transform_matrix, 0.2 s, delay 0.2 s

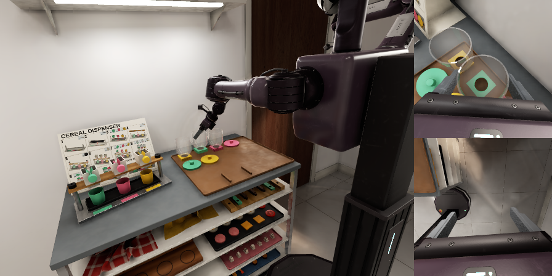R 362 -470 1210, 0 0 -100, 7 -100 0, 110. L 718 220 933, 45 45 -77, 70 -71 0, 93. Base. Camera -354 678 1355, 84 -40 -36, -45 -89 -8
right matrix: 0.998 0.068 0.001 0.362 0.068 -0.998 0.001 -0.470 0.001 -0.001 -1.000 1.210; gripper: 0.110
left matrix: 0.546 0.704 0.454 0.718 0.539 -0.710 0.453 0.220 0.641 -0.003 -0.767 0.933; gripper: 0.093
base: 0.000 0.000 0.000

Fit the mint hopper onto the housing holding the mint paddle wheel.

right matrix: 0.998 0.068 0.001 0.361 0.068 -0.998 0.002 -0.470 0.001 -0.002 -1.000 1.210
left matrix: 0.538 0.715 0.447 0.715 0.546 -0.700 0.461 0.225 0.642 -0.004 -0.766 1.029; gripper: 0.087
